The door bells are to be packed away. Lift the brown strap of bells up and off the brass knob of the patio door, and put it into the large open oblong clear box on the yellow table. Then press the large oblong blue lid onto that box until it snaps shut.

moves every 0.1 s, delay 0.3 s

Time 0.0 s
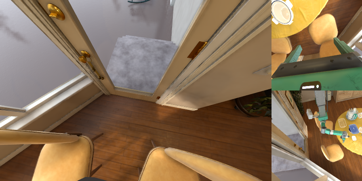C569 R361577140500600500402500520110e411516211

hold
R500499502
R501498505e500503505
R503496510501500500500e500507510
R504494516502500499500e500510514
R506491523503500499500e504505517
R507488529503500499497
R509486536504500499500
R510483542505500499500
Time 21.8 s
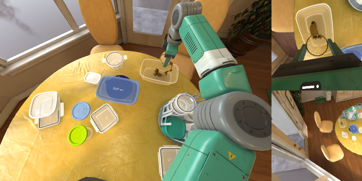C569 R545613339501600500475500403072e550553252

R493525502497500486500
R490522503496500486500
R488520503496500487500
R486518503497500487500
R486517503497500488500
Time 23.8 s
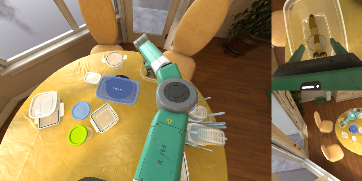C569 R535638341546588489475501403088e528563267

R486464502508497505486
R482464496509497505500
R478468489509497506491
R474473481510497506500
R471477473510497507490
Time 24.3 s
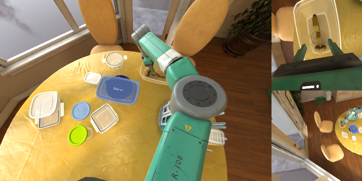C569 R529623342541591502479511403073e537553262

R468481466511497507500e530485473
R466483462511497507490
R466485460511497507500
R465484459511496507491
R465485459510496507500
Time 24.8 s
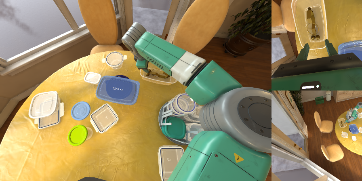C569 R515611328530593521482528406044e551544250

R465485460510496507495e514496482
R465485461510497507500e513497484
R467485462510497507500e508498488
R471487467509497506500e506499491
R477490474507498505500
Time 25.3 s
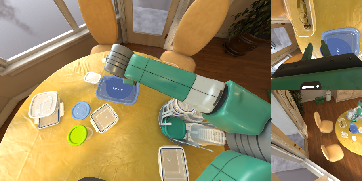C569 R497603309518590540484543411030e560542240

R484493482505498503500
R489496489503499502500
R495498495
hold
hold
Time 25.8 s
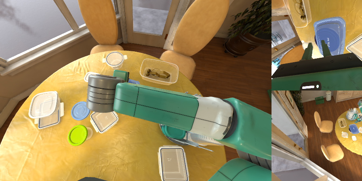C569 R487598296511585551484552416030e562542237

R500500500 B499500500
B490500500
B476500500
B462500500
B455501500
B458501500
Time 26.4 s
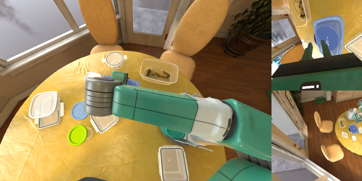C569 R487598296510585552484553416030e561542235

B471500500
hold
hold
hold
hold
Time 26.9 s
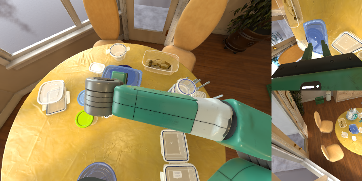C569 R487598296510585551484552416030e562542238

hold
hold
hold
hold
hold
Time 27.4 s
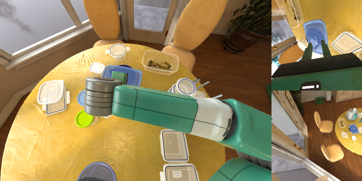C569 R487598296510585551484552416030e562542237

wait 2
R496504500501500500500
R491509501503500499500
R483517502506501499500
R476523503508501498500
R472528502509502498500
R470529502510502498500
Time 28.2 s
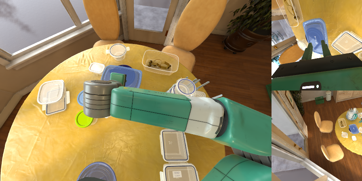C569 R483602297511583555484556419030e560544241

R470530503510502498500
R470530503510501498500
R471529502510501498500e461523528
R473527502509501498500
R479520501507501499500
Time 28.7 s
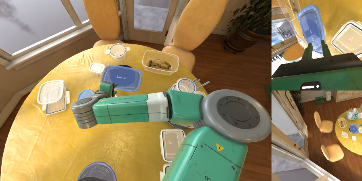C569 R469616298516572567484569429030e544556257

R486514501504501499500
R493507500502500499500
hold
hold
hold
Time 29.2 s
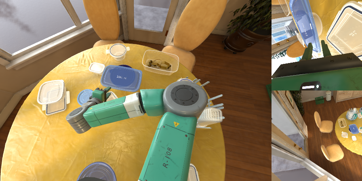C569 R460625299519564574485576437030e531564265

hold
R501503504
R503506508
R504511514
R505515518
R505515518
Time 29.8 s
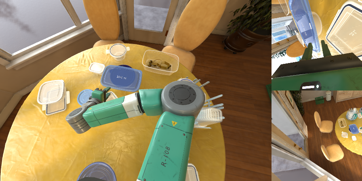C569 R460626300519564574485576437030e532564265

R504512515e502501499
R502508510
R501505505
R500502502
hold
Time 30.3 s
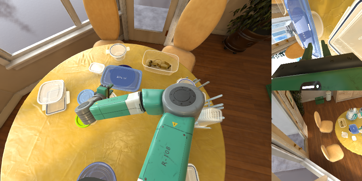C569 R462632307519564574485576437030e532565264

hold
R500500500500500501496
hold
R500500500500500500496
hold
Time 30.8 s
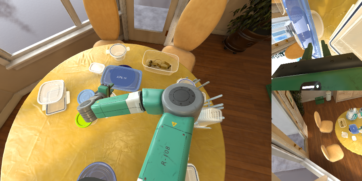C569 R462633308518565574485576437027e533566264

R500500500500500500496
hold
R500500500500500500496
hold
R499500500500500500496
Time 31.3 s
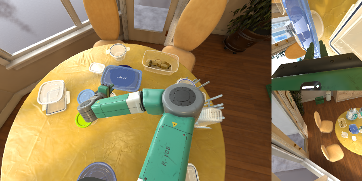C569 R462633308518565574484576437019e533566264

hold
R500501500500500500496
hold
hold
hold
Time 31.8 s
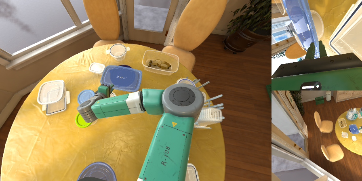C569 R462633308518564575484577438015e532566264

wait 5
R500498500
R501494500
R501486502499500500506
R501478504
R502468509499500500506e503477500
R503461513499500500506
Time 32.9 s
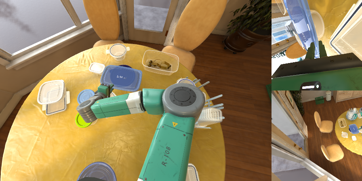C569 R462631309518564575484577438014e533564264

R504456518499500500506
R504454520500500500506
R506455519500500500506
R509458517500500500506e508473493
R519465517501501500506
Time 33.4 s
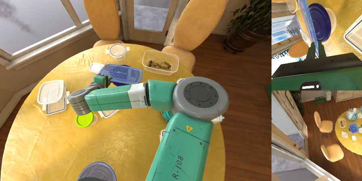C569 R464612315518565574485576437010e536553263

R527474519
R539485522500501500506
R546493526
R551498528500501500500e528497475
R552499529e523497477
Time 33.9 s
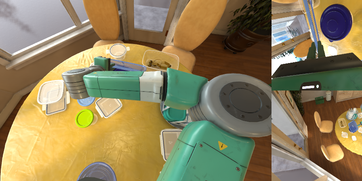C569 R474596325519565573484576437008e544543256

R551499528501501500500e521498478
R552499528e518500480
R552499529501501500500
R552499529500501499500
R552499529500502499500
